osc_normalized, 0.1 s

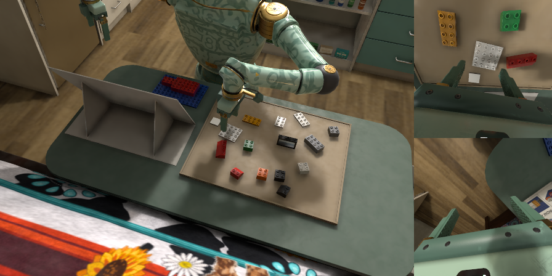R 455 -332 184, 0 0 -100, 35 94 0, 110. L 510 261 65, 0 -1 -100, 100 -1 0, 72. Base. Camera 1272 590 957, -56 -31 -77, -50 87 2

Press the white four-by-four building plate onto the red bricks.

[0.000, 0.000, 0.000, 0.000, 0.000, 0.000, -1.00, 0.003, 0.008, -0.010, 0.000, 0.000, 0.000, -0.32, 0.000, 0.000, 0.000]
